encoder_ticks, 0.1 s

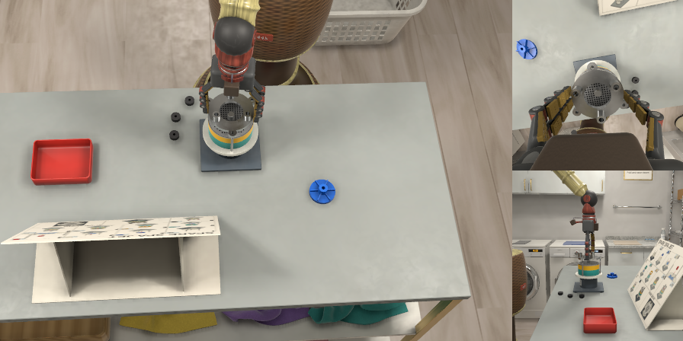R joints 3 10 31 93 0 45 -8, 578 -31 171, 0 0 -100, 8 -100 0, 104. Torso joints 260. Base. Camera 1419 79 1522, -46 -2 -89, -14 99 5
2085,2165,2404,3105,2045,2564,1960,104,260,0,0,2048

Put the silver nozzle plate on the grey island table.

2073,2149,2392,3108,2045,2590,1971,94,260,0,0,2048
